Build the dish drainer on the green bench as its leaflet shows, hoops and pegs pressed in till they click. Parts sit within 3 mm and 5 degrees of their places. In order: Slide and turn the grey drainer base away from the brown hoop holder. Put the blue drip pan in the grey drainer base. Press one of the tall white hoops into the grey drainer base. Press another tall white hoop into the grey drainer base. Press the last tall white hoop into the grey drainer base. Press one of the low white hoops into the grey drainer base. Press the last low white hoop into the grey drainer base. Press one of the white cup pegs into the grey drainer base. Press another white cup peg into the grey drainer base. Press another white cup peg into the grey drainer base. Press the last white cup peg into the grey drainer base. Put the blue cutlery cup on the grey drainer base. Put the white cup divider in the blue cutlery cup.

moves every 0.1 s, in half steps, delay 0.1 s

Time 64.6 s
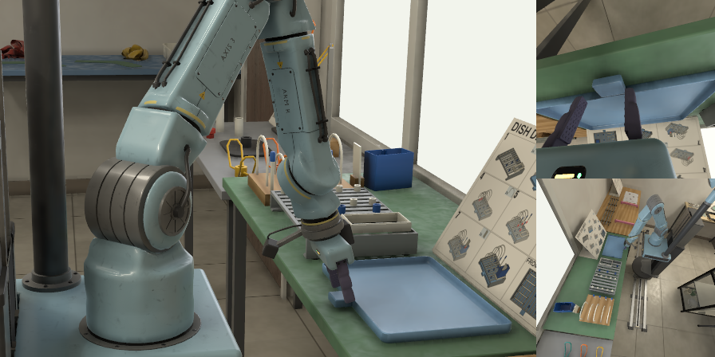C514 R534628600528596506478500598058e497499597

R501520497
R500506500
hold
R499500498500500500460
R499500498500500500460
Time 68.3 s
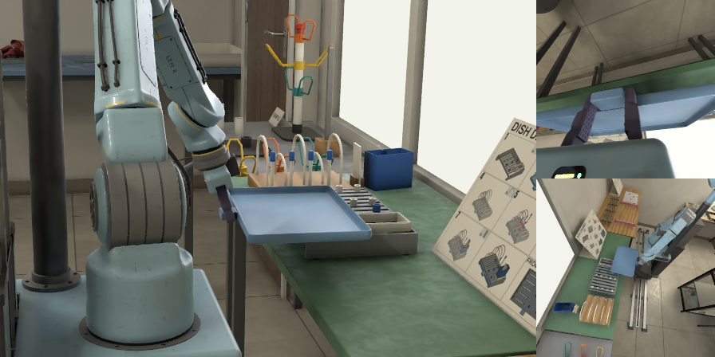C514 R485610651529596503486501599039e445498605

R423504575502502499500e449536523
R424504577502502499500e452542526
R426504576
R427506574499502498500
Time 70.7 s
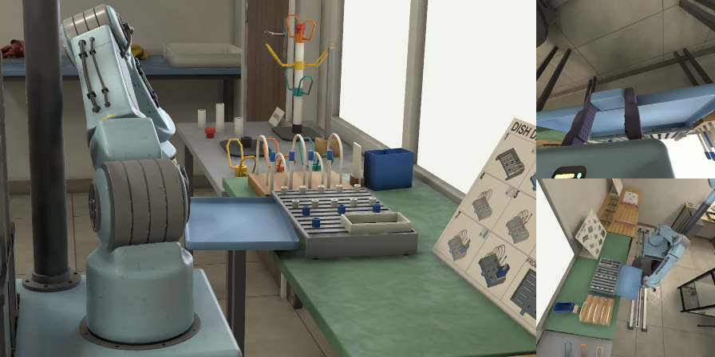C514 R461627691528596502492500600039e431529626

R537498497499494498500
R547498489501488497500
R557500488502488499500
R565500491500490500500
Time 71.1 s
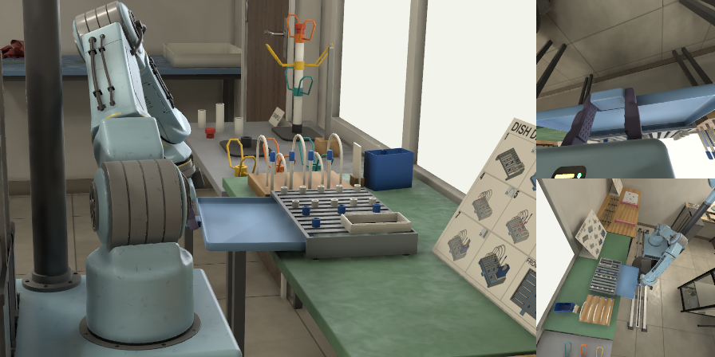C514 R470627690528596504487500599039e436528627

R577500500499494498500
R584502508501496497500
R588504513
R593502515
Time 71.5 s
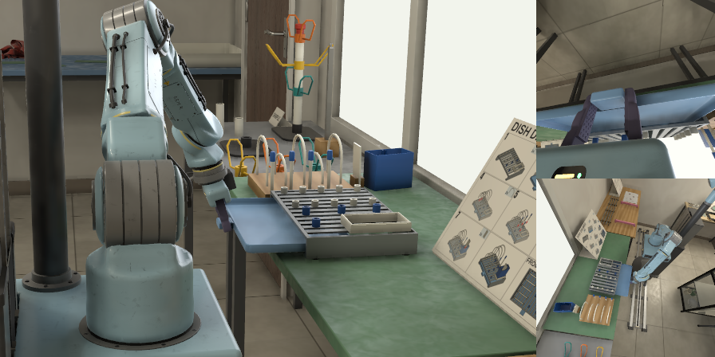C514 R487628690528596506482499598039e447527629

R590500518
R583502516
R567504514
R548502510
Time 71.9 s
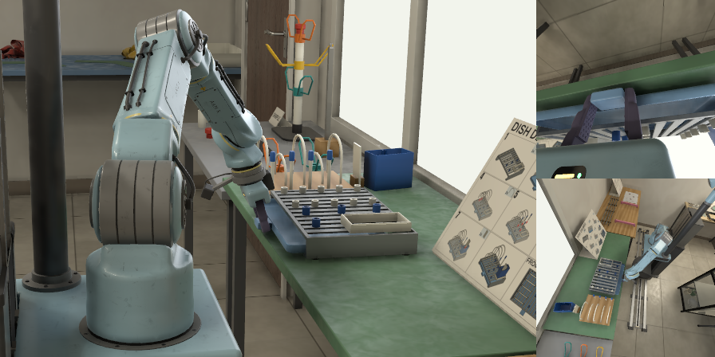C514 R506628694528596505482500598039e460531632

R534502507
R527502505
R514500503
R505500502501500502500
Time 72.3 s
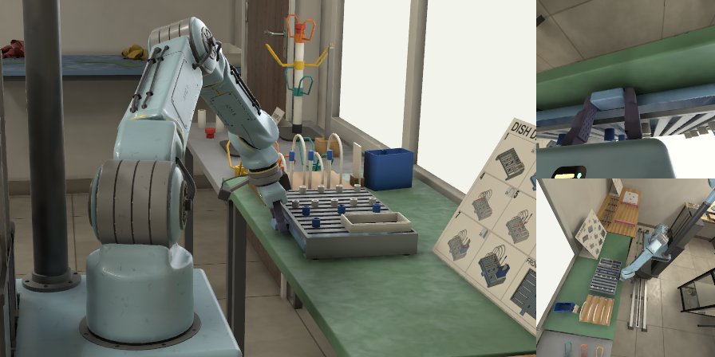C514 R512629695529596505482500598039e466534633

hold
hold
R502500499501500502517
hold
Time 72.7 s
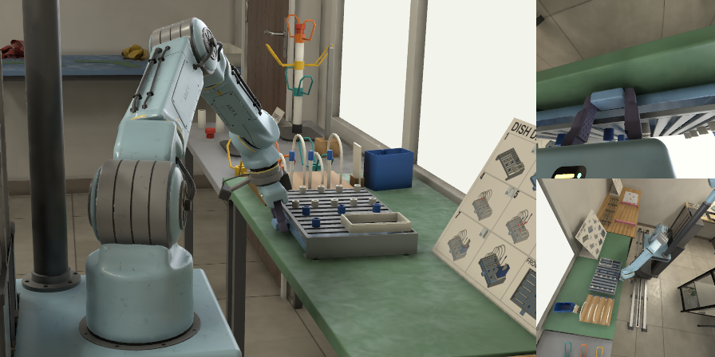C514 R513629695528596505482500598039e466534633

hold
hold
R498500501
R499498503
R498492505
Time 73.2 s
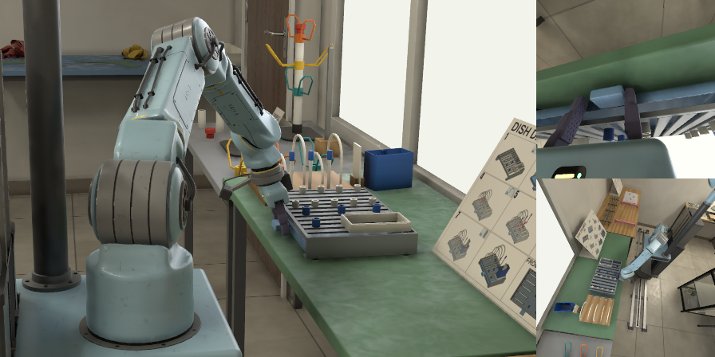C514 R513629695528596506482499598056e467534633

R500474504
R501452502500502500465
R508432497503510503500
R517424494505520509500
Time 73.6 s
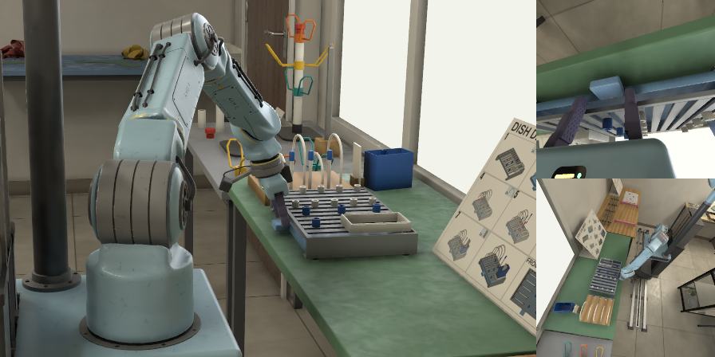C514 R513623696527596505483499598056e467531632

R537424484507532514500
R555430476511542517500
R569440466514548520500
R580446462515554522500
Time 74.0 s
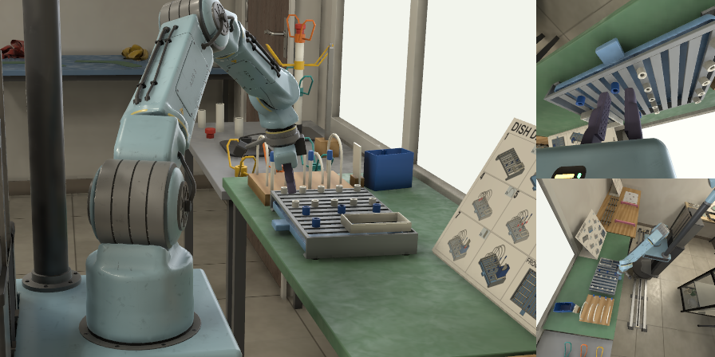C514 R520607692520598506506493600021e473522626

R584456463513556525500
R584462463515556524500
R584468463515556524500
R584468463515558524500
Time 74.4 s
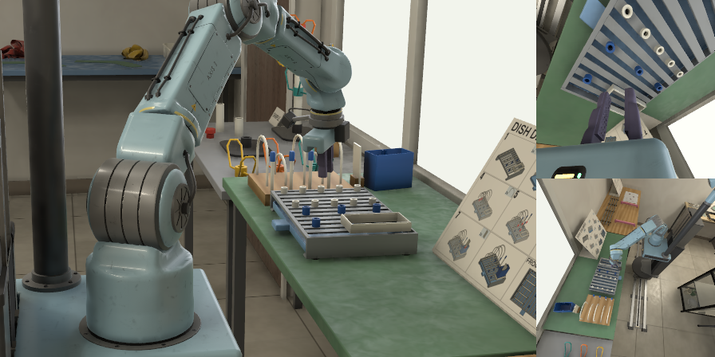C514 R538597684506599512547486587021e486517619

R587470464515558524500
R590470461515556524500
R592472460515552522500
R590476461512550521500
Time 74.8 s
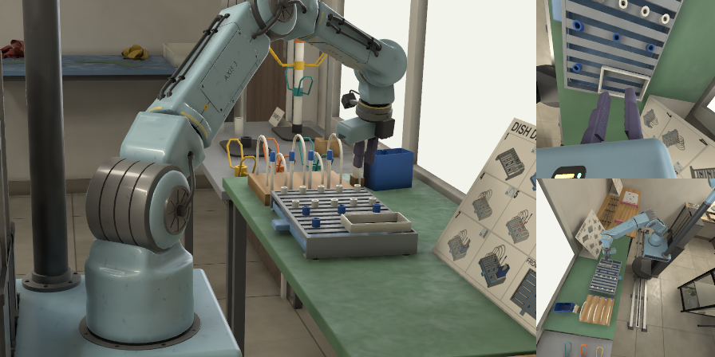C514 R556590675496597524582490557021e500516613

R576490468511540517500
R559508476509528512500
R537524484505520509500
R518530491505514507500
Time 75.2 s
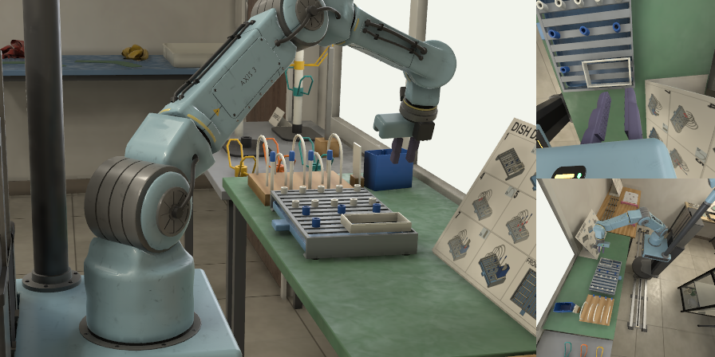C514 R573588668492594533596498529021e511519608

R506520498503508503500
R502508499
hold
hold
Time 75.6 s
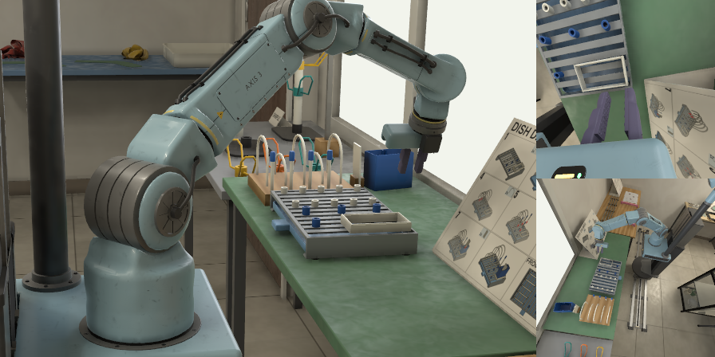C514 R575592667492593536598500522021e513521607

hold
hold
hold
R501500502
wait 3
B500501500
B501505500
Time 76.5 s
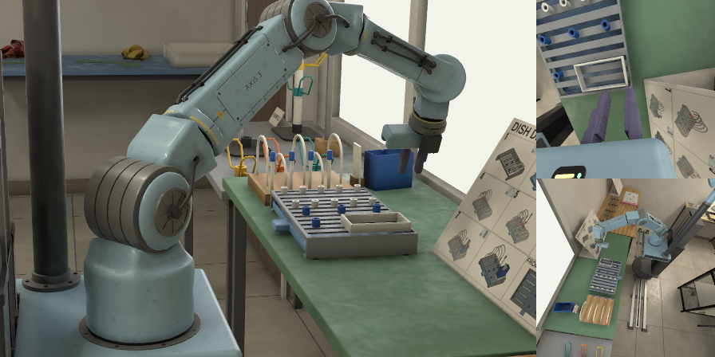C514 R575592667492593536598500522021e513521607

B501512500
B499520500
B499529500
B501537500
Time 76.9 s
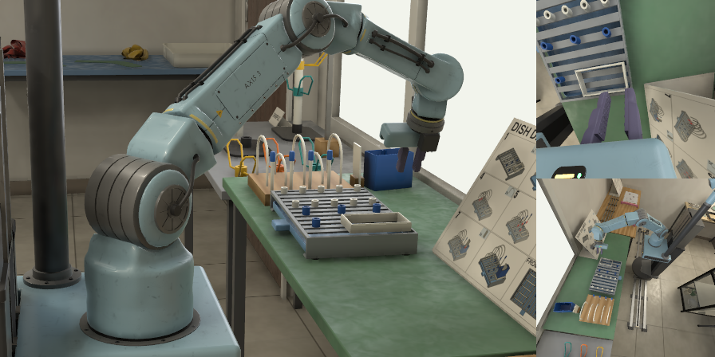C514 R574592671492593536598500522021e512521612

R501502502 B501544500
B500550500
B500556499
B500560499
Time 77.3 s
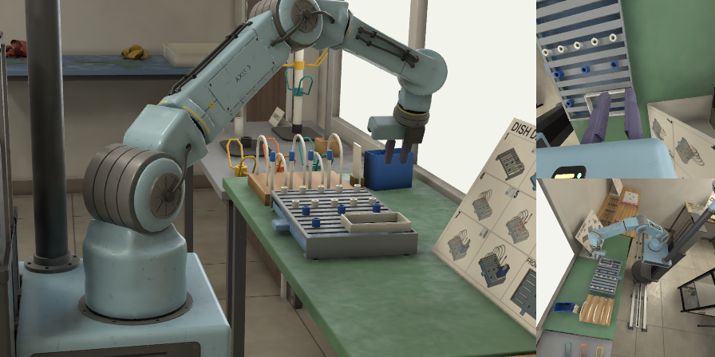C514 R571592686492593536598500522021e508521630

B500563500
B500565500
B500567499
B500568499
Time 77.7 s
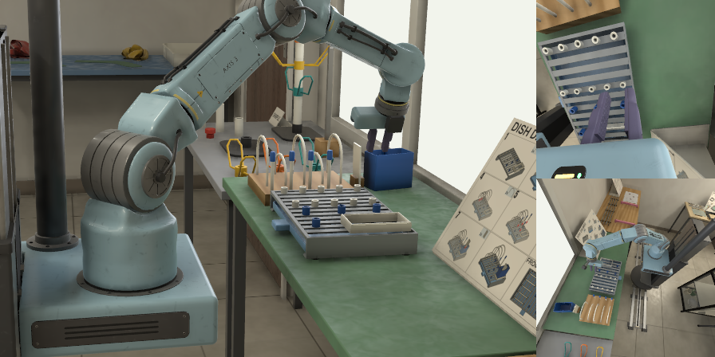C514 R565592713492593536598500522021e502521657

B500568500
B500565500
B500562500
B500559500
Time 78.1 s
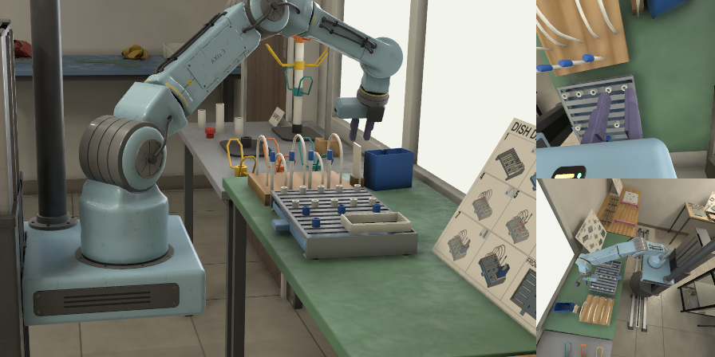C514 R559592741492593536598500522021e496521685

B500553500
B500547499
B500541499
B500535500
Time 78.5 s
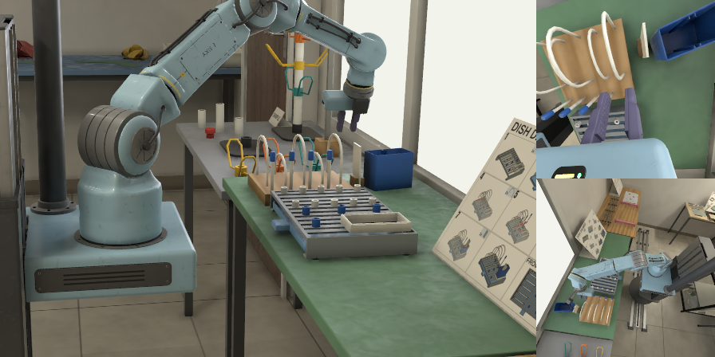C514 R553592768492593536598500521021e491521709

B500527500
B500519500
B500510500
hold
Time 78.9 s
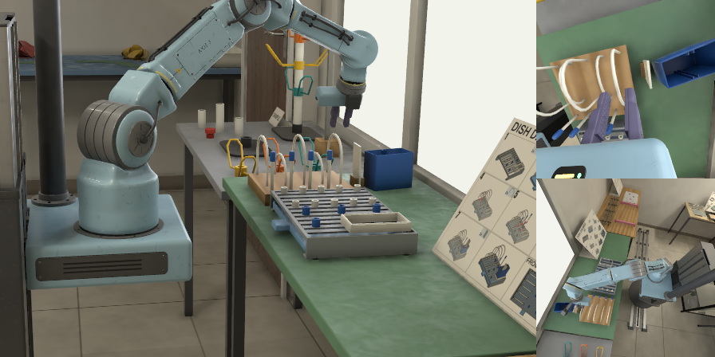C514 R551592780492593536598500521021e488521721

hold
hold
hold
R491516503
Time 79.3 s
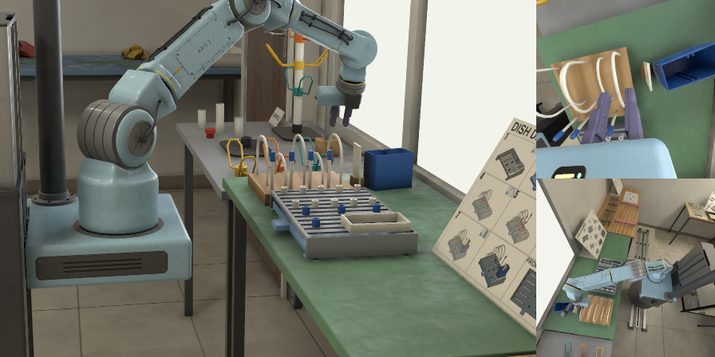C514 R551592780492593536598500521021e488521721

R481534507
R481542507
R488536502
R494520500
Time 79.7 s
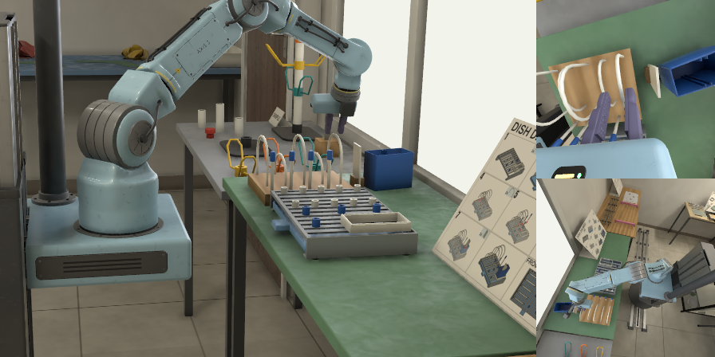C514 R548598782492593536598500522021e487522723

hold
hold
R502500499500500500479
hold
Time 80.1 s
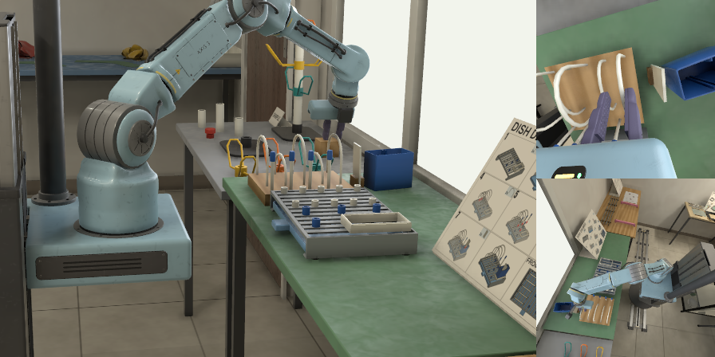C514 R547601782492593536598500521021e487522723

R500500500
hold
hold
hold
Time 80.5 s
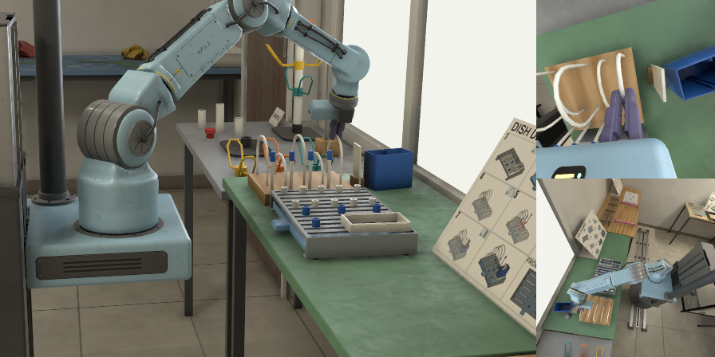C514 R547601782492593536598500521005e487522723

R500498500
R500486500
R500472500
R500458500
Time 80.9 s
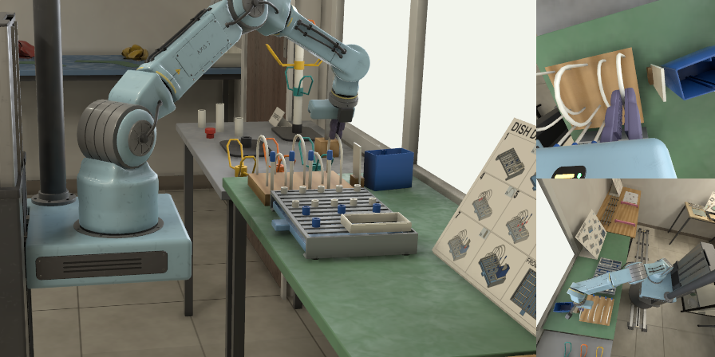C514 R547600782492593536598500521005e487522723

R500454500
R500460500
R500470500
R500486500
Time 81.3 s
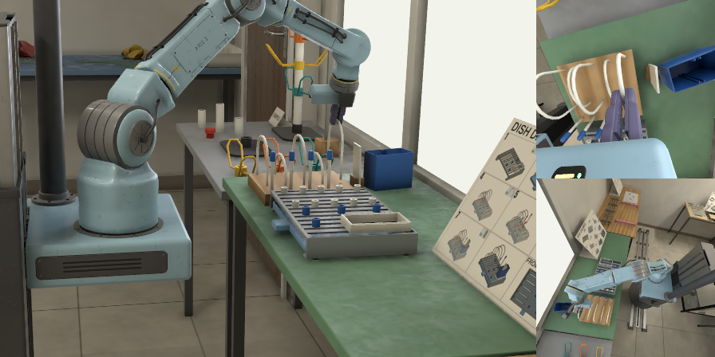C514 R547590782492593536598500521005e486518722

R500496500
hold
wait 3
R501500497
hold
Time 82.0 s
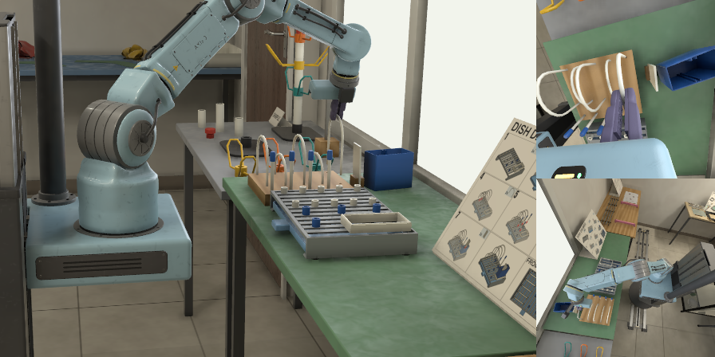C514 R547589782492593536598500521005e485518721

hold
hold
R505496479
R511490453
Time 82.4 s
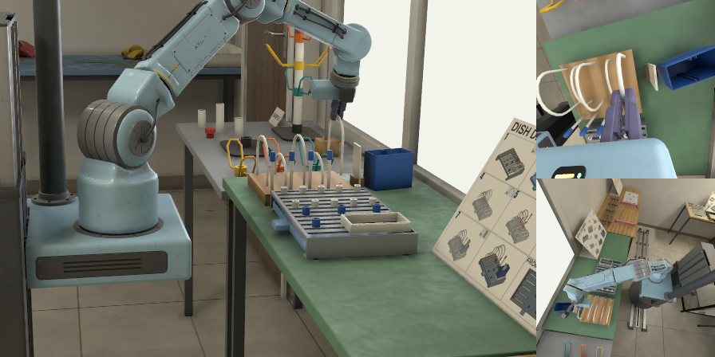C514 R547589781492593536598500521005e485518721

R518482427500502500500
R520478410
R523476400
R524476397500502500500
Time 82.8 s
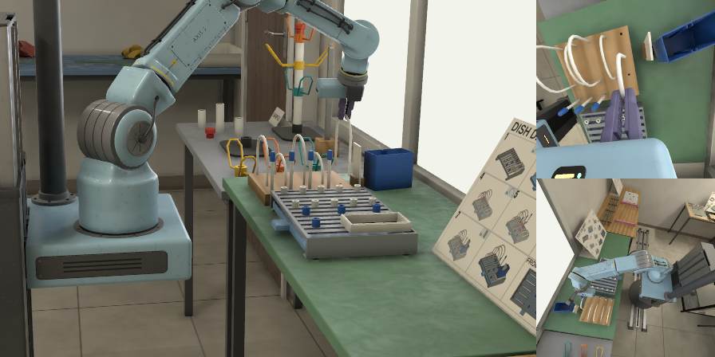C514 R551585764493593536598500521005e486510713

R524476397
R523476396
R523478396
R522482403498502501500
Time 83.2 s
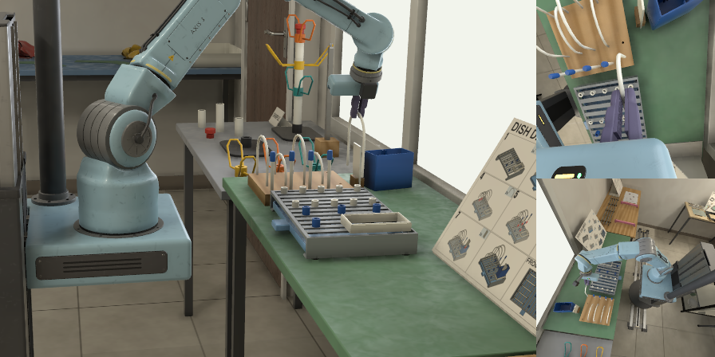C514 R556580741493593536598500520005e487502701

R518496417
R516514434
R510530458
R505534479
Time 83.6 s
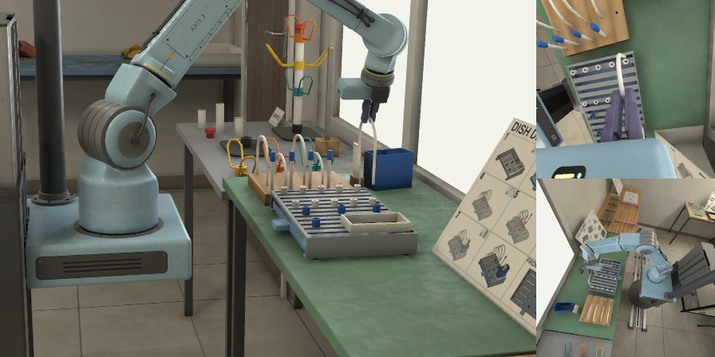C514 R559580724493593536598500519005e490498693

R502522493
hold
hold
hold
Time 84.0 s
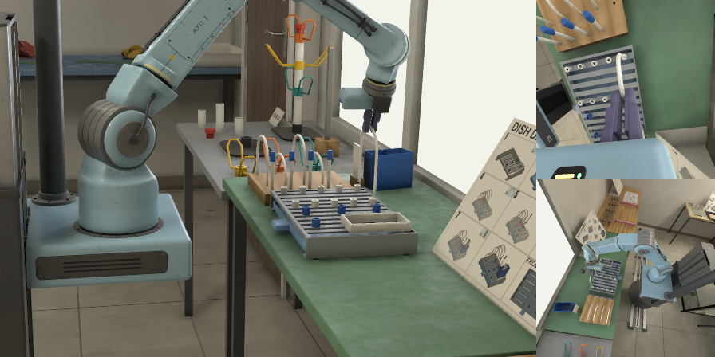C514 R559584722493593536598500519005e492500692

R496508501501502497500
R494514500
R494518500
R498522501
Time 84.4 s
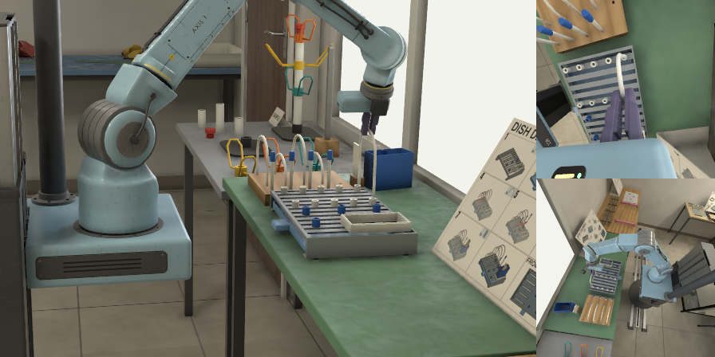C514 R559586723495593536598499518005e491499692

R500524500
R500522500
R500514500
hold
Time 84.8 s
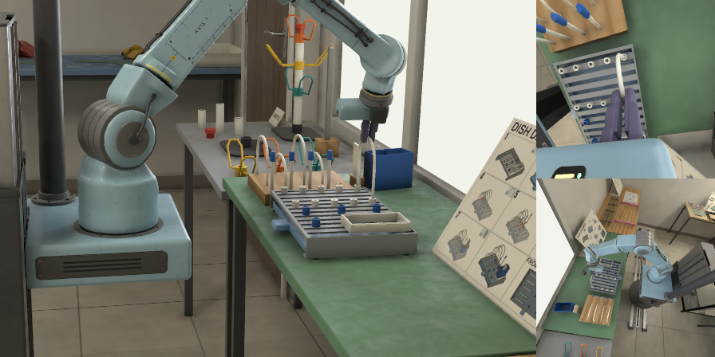C514 R559590722495593536598499518005e492501693

hold
R498506501
R498502501
R498500501
hold
R500498500
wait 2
R498502501
R498504501500500500515
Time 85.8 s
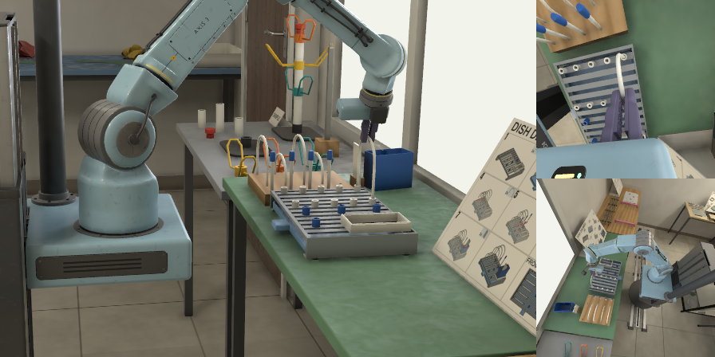C514 R559590722495593536598499518005e492501693

hold
hold
hold
R498502501
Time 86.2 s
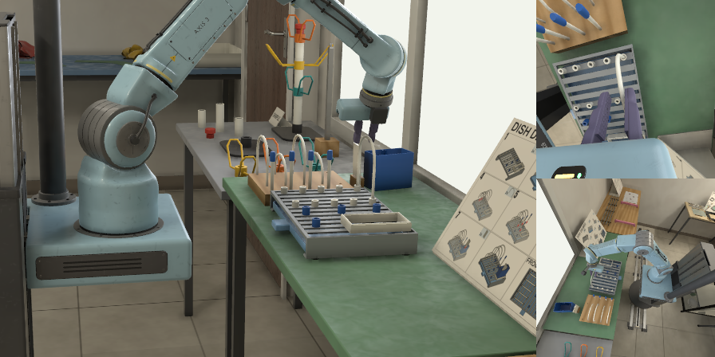C514 R559590723495593537598498518021e492501693

R501500502
R503494501
R504478500
R501460502
R493454511e478486504
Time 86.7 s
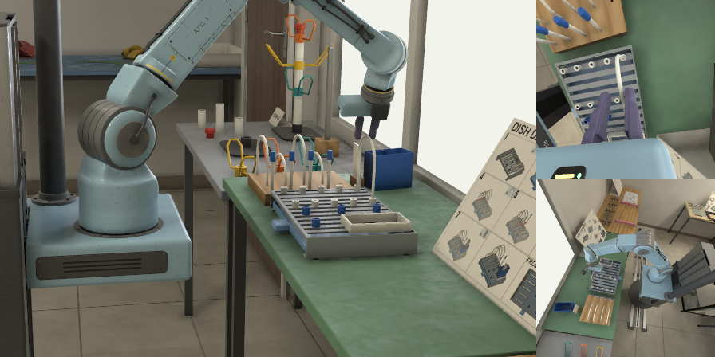C514 R559587723494593536598499518021e492500693

R486456524
R472470545498498501500
R461482561
R452496577
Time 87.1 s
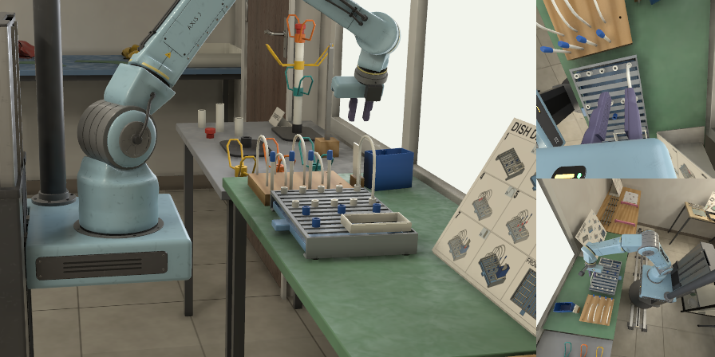C514 R555578730494593536598499519021e487497694

R449506583
R446510584498498501500
R446512584
R446512586
